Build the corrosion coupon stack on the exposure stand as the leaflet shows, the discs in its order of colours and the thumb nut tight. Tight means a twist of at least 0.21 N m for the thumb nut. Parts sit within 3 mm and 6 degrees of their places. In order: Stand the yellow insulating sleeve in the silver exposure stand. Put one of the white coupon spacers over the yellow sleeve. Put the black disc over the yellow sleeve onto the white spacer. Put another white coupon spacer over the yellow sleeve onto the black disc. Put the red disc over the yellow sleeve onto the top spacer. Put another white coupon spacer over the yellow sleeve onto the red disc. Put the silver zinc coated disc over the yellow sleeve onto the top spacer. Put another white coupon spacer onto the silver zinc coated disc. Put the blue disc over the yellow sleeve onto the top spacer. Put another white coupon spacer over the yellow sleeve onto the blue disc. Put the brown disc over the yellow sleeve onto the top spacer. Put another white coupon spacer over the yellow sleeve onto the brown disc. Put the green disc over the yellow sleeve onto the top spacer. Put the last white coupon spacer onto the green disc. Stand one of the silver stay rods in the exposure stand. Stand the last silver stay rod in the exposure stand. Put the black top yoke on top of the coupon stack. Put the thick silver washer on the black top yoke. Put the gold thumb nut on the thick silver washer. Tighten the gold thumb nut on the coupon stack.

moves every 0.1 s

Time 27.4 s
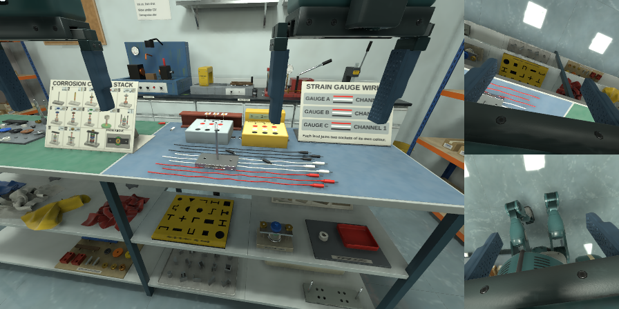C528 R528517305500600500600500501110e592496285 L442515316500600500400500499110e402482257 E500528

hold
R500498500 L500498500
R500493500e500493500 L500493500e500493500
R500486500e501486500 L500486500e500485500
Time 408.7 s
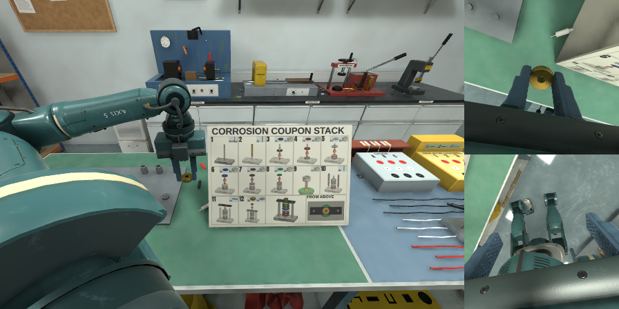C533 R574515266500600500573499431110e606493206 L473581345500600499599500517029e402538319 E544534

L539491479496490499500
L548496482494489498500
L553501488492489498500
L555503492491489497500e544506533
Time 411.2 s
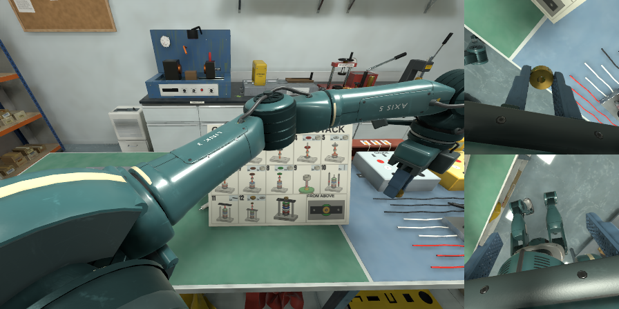C533 R574514266500600500573500431110e606493206 L591574327500600500586500551029e517532327 E544534

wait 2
B502498500
B506494500
B511489500
B516484500
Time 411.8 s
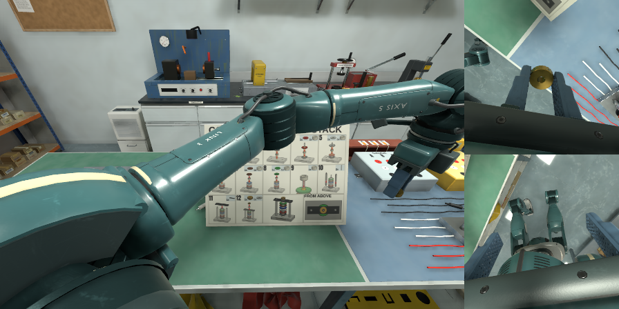C533 R574514266500600500573499431110e606493206 L591573327500600500586500551029e518532327 E544534

B520480500
B523477500
B526474500
B529470500
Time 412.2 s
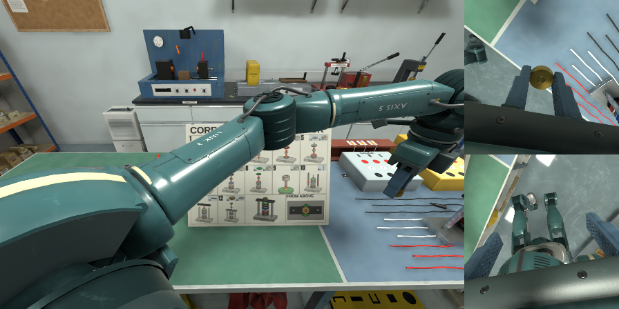C533 R574514266500600500573499431110e606493206 L591574327500600500586500551029e517532327 E544534

B532468500
B534466500
B536464500
B536464500
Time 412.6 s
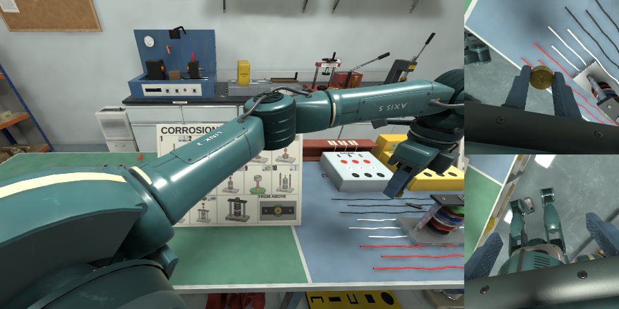C533 R574514266500600500573499431110e606493206 L591574327500600500586500551029e517532327 E544534

B536464500
B537463500
B536464500
B534466500
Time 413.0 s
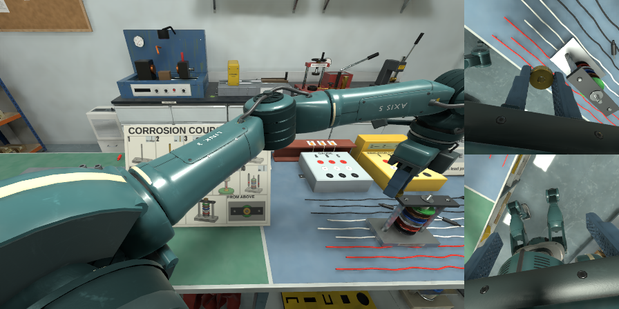C533 R574514266500600500573500431110e605493206 L591574327500600500586500551029e517532327 E544534

B532467500
B530469500
B527473500
B524476500
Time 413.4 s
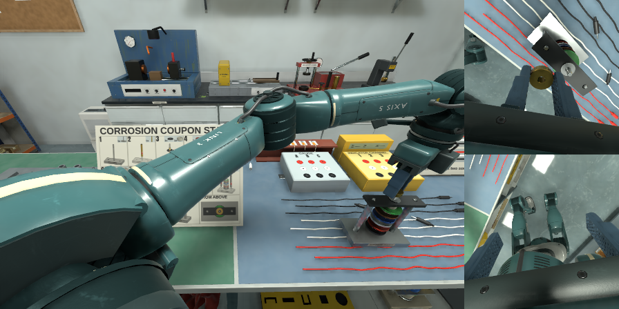C533 R574514266500600500573500431110e605493206 L591574327500600500586500551029e517532327 E544534

B521480500
B517483500
B512487500
B508492500
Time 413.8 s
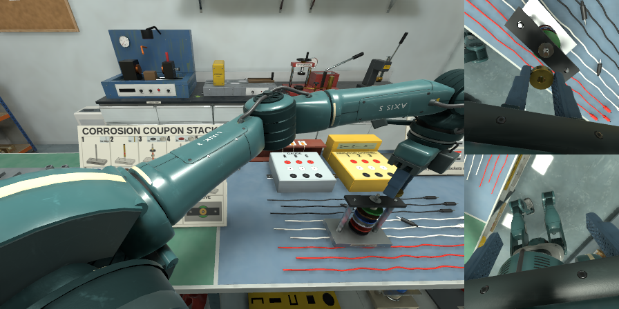C533 R574514266500600500573500431110e605493206 L591574327500600500586500551029e517532327 E544534

hold
hold
hold
hold
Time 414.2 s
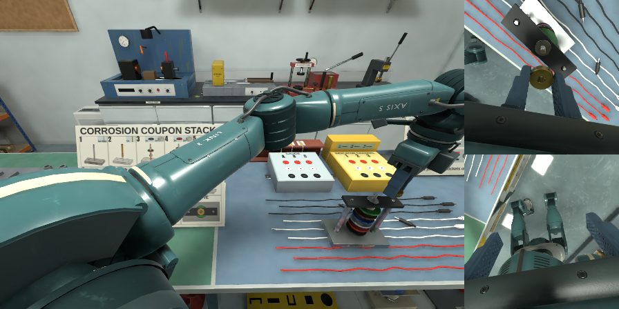C533 R574514266500600500573499431110e606493206 L591574327500600500586500551029e517532327 E544534

hold
hold
hold
L497502503
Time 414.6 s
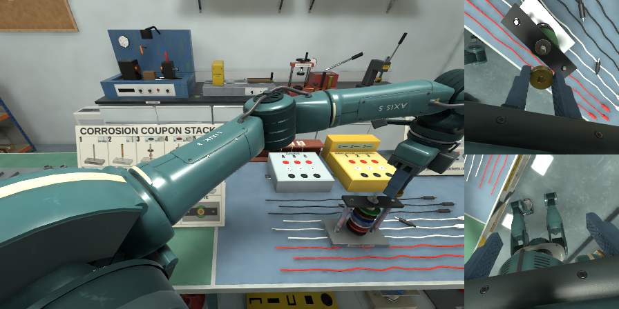C533 R574514266500600500573500431110e606493206 L591574327500600500586500551029e517532327 E544534

L495504506
L494506508
L493507508
L494506507
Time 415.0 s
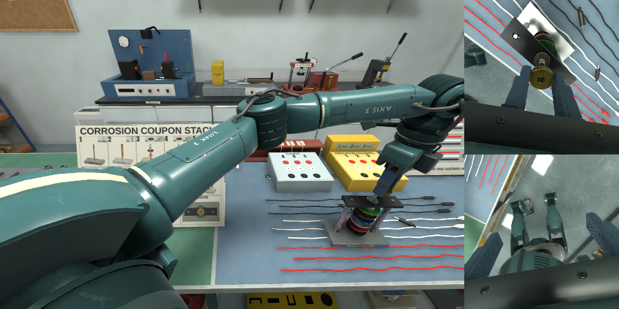C533 R574514266500600500573500431110e606493206 L588577331500600500586500551029e514534330 E544534

L496505505
L498503503
hold
L500500500
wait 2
L500502500
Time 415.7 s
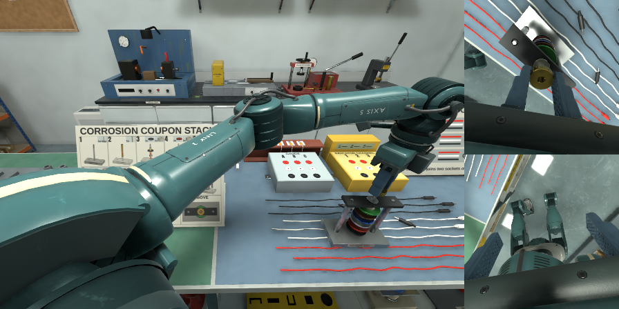C533 R574514266500600500573500431110e606493206 L587578332500600500586500551029e513535331 E544534

L500505500
L499506500
L499505500
L500505500
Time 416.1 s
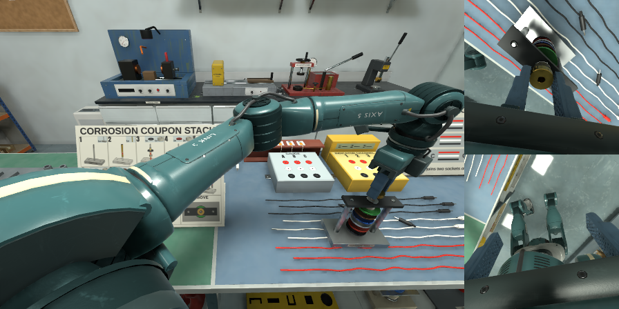C533 R574514266500600500573500431110e606493206 L587580332500600500586500551029e513536332 E544534

L500505500
L500505500
L500504500
hold
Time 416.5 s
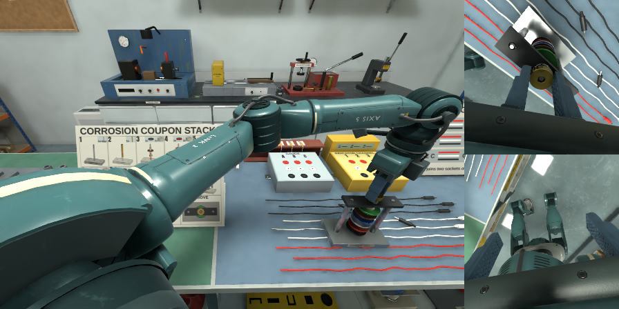C533 R574514266500600500573500431110e606493206 L587582332500600500586500551029e513537332 E544534

L500502499
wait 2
L500502500500508500500
L500502500500519500500
L500502499499533500500
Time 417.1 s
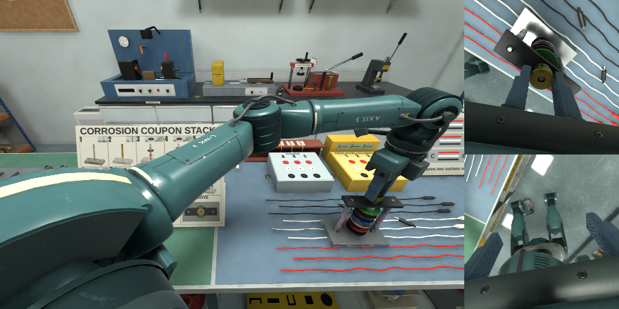C533 R574514266500600500573500431110e606493206 L587582332500600500592500539029e513537332 E544534

L500502499499546500500
L500502499499551500500
L500502499499552500500
L500502499499553500500
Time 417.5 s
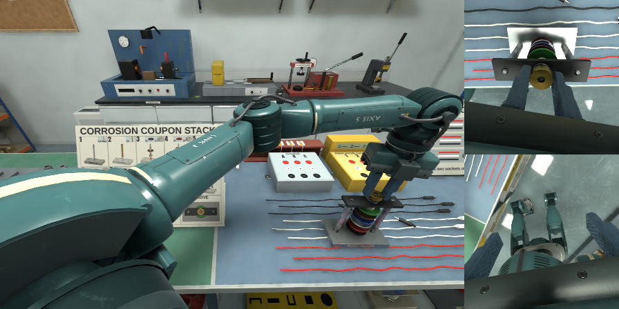C533 R574514266500600500573500431110e606493206 L587582332500600500595500468029e513537332 E544534

L499502499499553500500
L499502499499552500500
L499502499499552500500
L499502499499553500500
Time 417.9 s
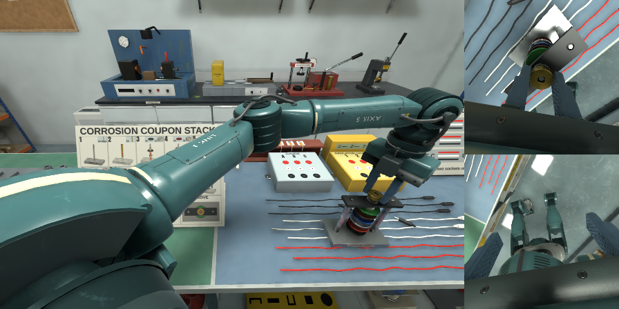C533 R574514266500600500573500431110e606493206 L588582332500600500543500410029e513537332 E544534

L499502499499553500500
L499502500499552501500
L498502500499552501500
L498502500498553500500
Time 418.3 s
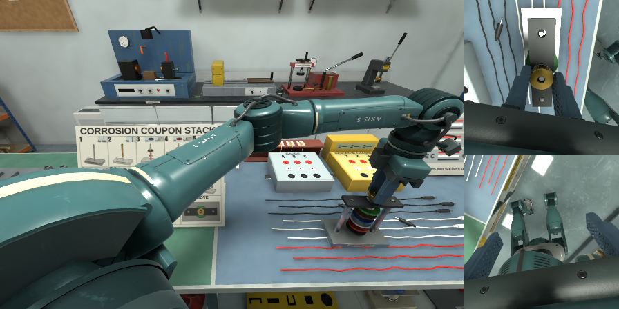C533 R574514266500600500573500431110e606493206 L588582332500600501466501406029e513537332 E544534

L498502500498553500500
L498502500499552501500
L499502501499552501500
L499502501499552501500
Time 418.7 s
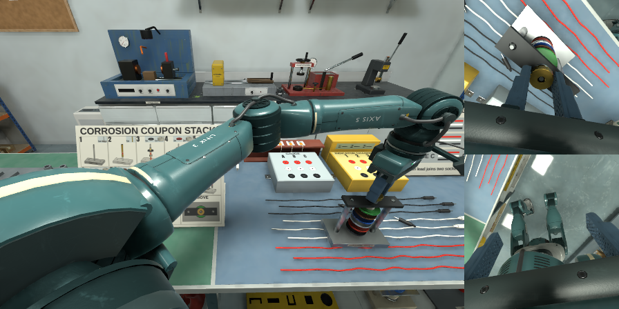C533 R574514266500600500573500431110e606493206 L588582331501600500409501459029e513537332 E544534

L499502501499552501500
L499502501499552501500
L499502501499552500500
L499502501500552500500
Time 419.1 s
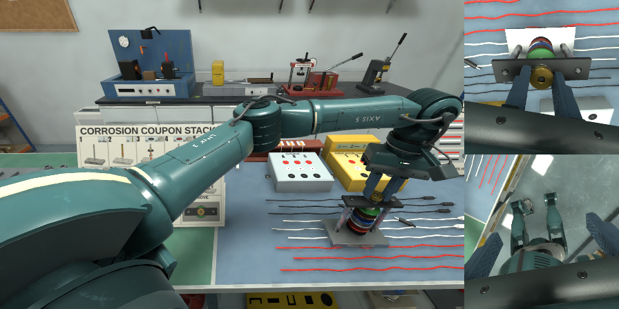C533 R574514266500600500573500431110e606493206 L587582331501600499406501535028e513537332 E544534

L499502501500553500500
L500502501499552500500
L500502501499550500500
L500502501500538500500
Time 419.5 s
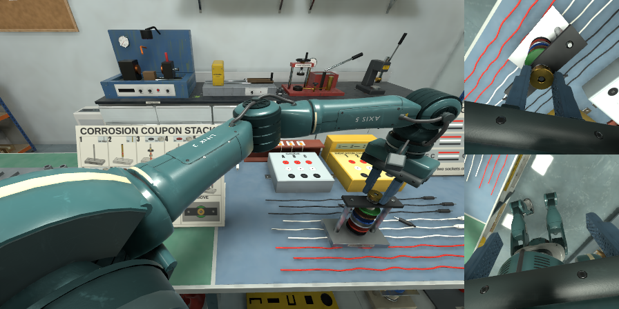C533 R574514266500600500573500431110e606493206 L587582332500600499458501591028e513537332 E544534

L500502501500524500515
L500502501500505500509
L500502500500486500500
L500500500500468500500
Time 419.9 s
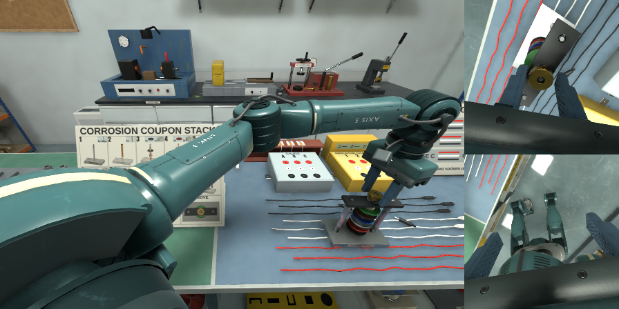C533 R574514266500600500573500431110e606493206 L587583332500600500467500595037e512537332 E544534

L500500500501456500500
L500500500501450500500
L500500500501449500500
L500499500500449500500
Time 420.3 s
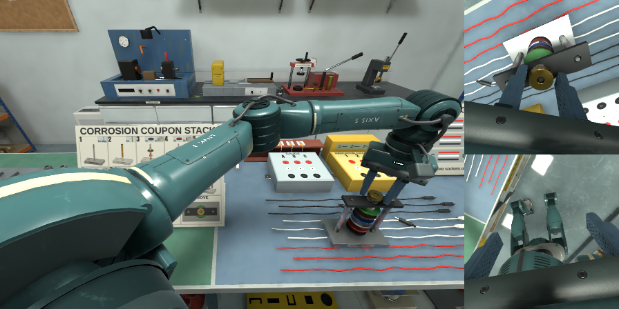C533 R574514266500600500573500431110e606493206 L587583332500600500413500549037e512537332 E544534

L500499500500449500500
L500500500500449500500
L500500500501449501500
L500500500501449501500
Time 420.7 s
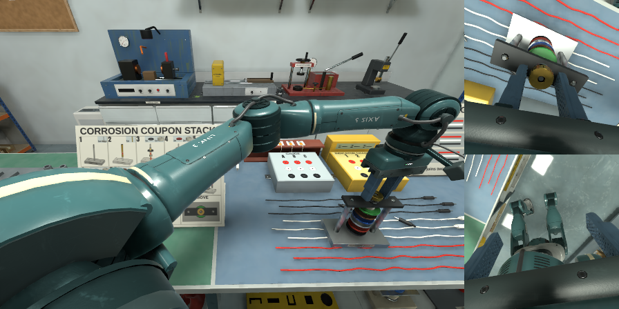C533 R574514266500600500573500431110e606493206 L587583332500600500404500474037e513537332 E544534

L500500500501449500500
L500500500501450500500
L500500500501450500500
L500500500501449500500
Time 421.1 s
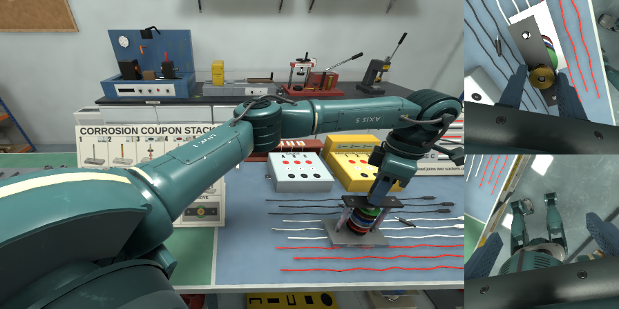C533 R574514266500600500573500431110e606493206 L587583332500600500450500414037e513537332 E544534

L500500500501449500500
L500500500500449500500
L500500500500449500500
L500500500501449500500
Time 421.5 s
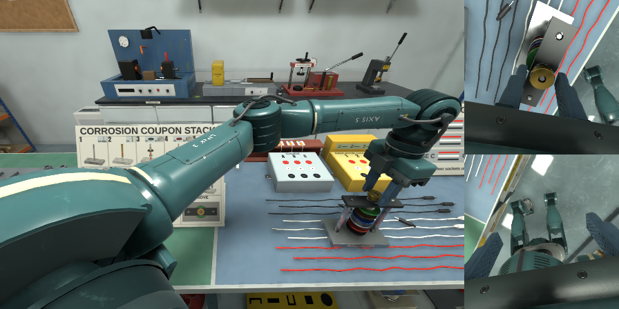C533 R574514266500600500573500431110e606493206 L587583332500600499525499403037e513537332 E544534

L500500500501449500500
L500500500501449500500
L500500500501449500500
L500500500501450500500
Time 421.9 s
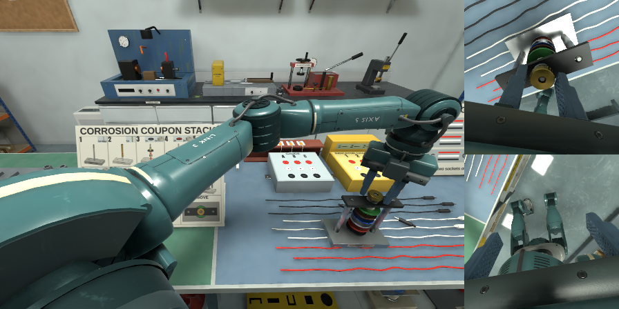C533 R574514266500600500573500431110e606493206 L587583332500600500586500449037e512537332 E544534

L500500500500449500500
L500500500500449500500
L500500500500449501500
L500500500501449501500
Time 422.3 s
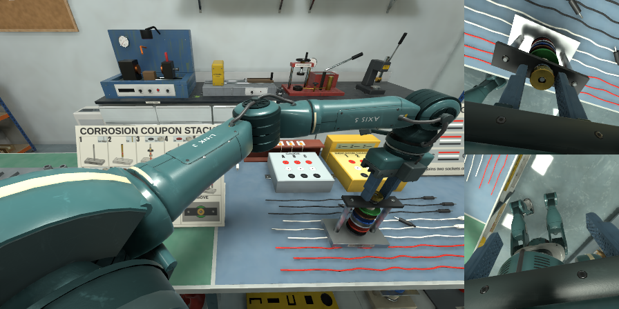C533 R574514266500600500573500431110e606493206 L587583332500600499597500524037e513537332 E544534

L500500500501449500500
L500500500501449500500
L500500500500452500500e501504500
L500500500500463500500
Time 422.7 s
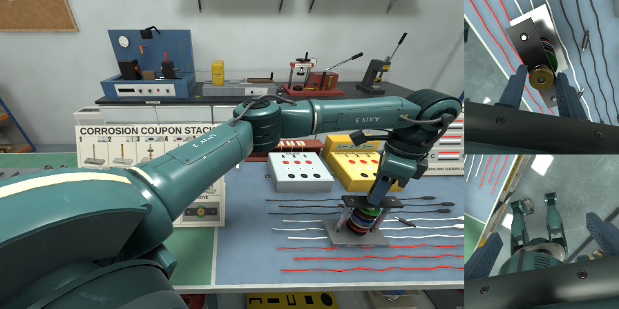C533 R574514266500600500573500431110e606493206 L587583332500600500553500585037e513537332 E544534

L500501500500476500500
L500501500500488500500
hold
L500500500
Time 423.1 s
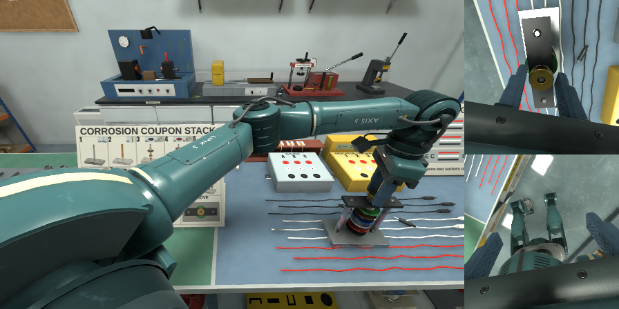C533 R574514266500600500573500431110e606493206 L587583332500600500532500595037e513538332 E544534

hold
L500500500500502500481
L500500500500508500500
L500500500500518500500
L500500500500532500500
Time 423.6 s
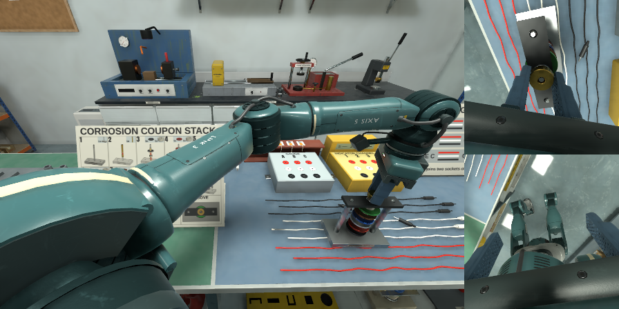C533 R574514266500600500573500431110e606493206 L587583332500600500545500589028e513538332 E544534

L500500500500544500500
L500500500499550500500
L500500500499551500500
L500500500499551500500
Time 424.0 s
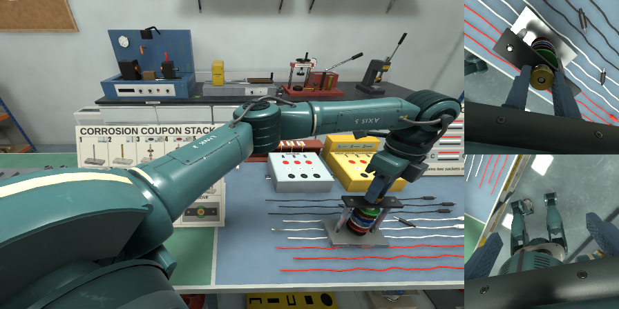C533 R574514266500600500573500431110e606493206 L587583332500600500593500537028e513538332 E544534

L500500500499551500500
L500500500499551500500
L499500500499551500500
L499500500499551500500
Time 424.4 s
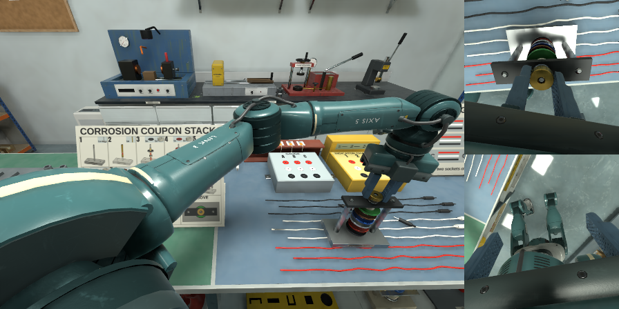C533 R574514266500600500573500431110e606493206 L587583332500600500592500461028e513537332 E544534

L499500500499551500500
L499500500499551500500
L499500500499551500500
L499500500499551500500
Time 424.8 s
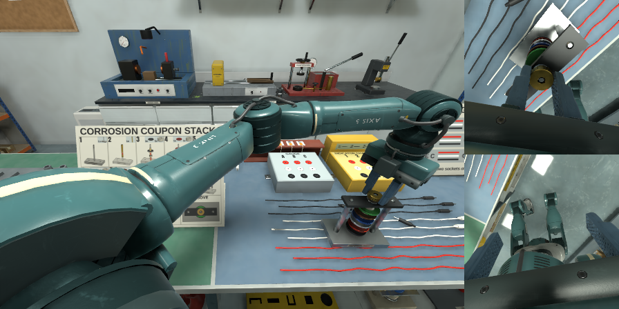C533 R574514266500600500573500431110e606493206 L587583332500600500538500408028e513537332 E544534

L499500500499551500500
L499500500498551500500
L499500500498551500500
L499500500498551500500
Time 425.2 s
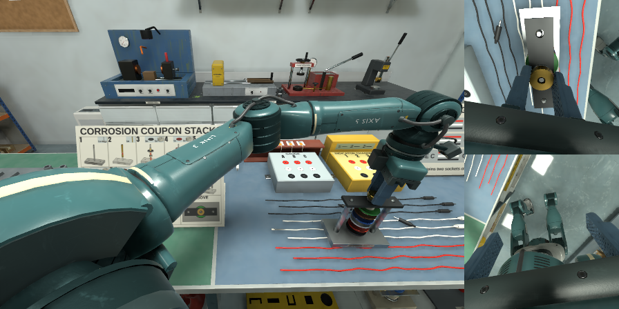C533 R574514266500600500573500431110e606493206 L587583331501600500462501408028e512537332 E544534

L499500500499551501500
L499500500499551501500
L499500501499551501500
L499500501499551501500
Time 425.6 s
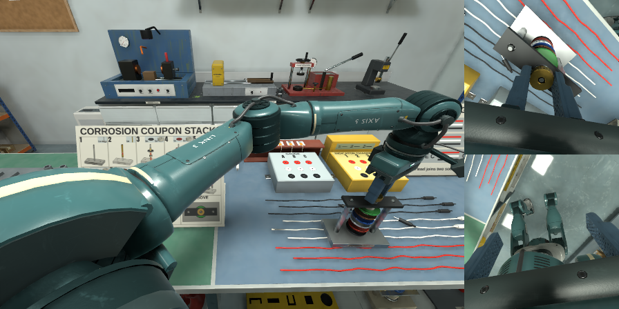C533 R574514266500600500573500431110e606493206 L587583331501600500408501462028e512537332 E544534

L499500501499550501500
L499500501499550501500
L499500501499551501500
L500500501499551500500
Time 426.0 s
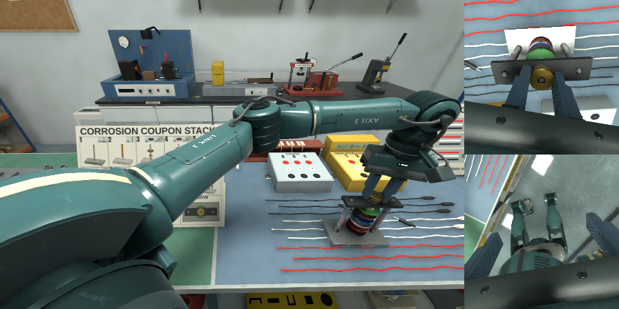C533 R574514266500600500573500431110e606493206 L587583331500600500407500538028e512537332 E544534

L500500501499551500500
L500500501500551500500
L500500501500549500500
L500500500499538500500
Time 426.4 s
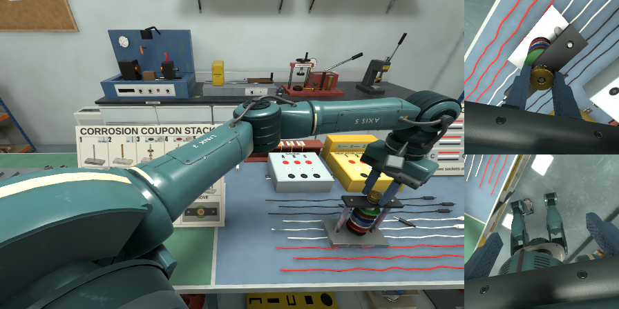C533 R574514266500600500573500431110e606493206 L587583332500600500460500591028e513537332 E544534

L500500500499523500514
L500500500499504500509
L500500500500486500500
L500500500500468500500
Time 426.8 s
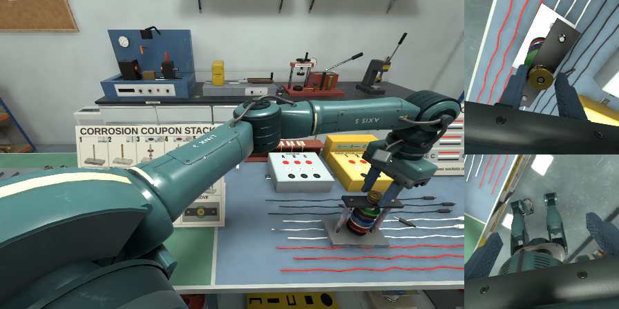C533 R574514266500600500573500431110e606493206 L587583332500600500468500595037e513537332 E544534

L500500500501455500500
L500500500501450500500
L500500499501449500500
L500500499500449500500
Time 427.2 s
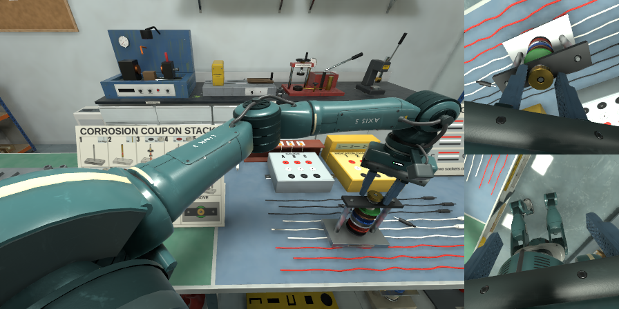C533 R574514266500600500573500431110e606493206 L587583332500600500413500550037e513537332 E544534

L500500500500449500500
L500500501501449500500
L500500500501449500500
L500500500500449500500
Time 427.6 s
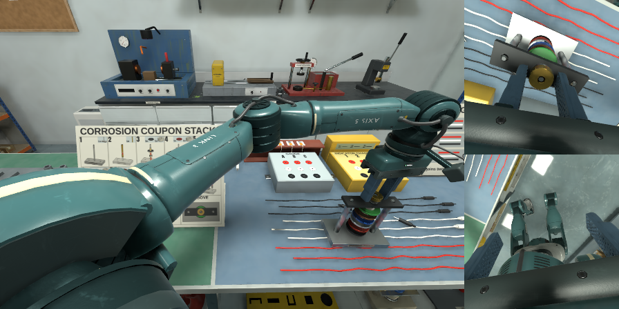C533 R574514266500600500573500431110e606493206 L587583332500600500403500474037e513537332 E544534

L500500500500449500500
L500500500501449500500
L500500500501449500500
L500500500501449500500
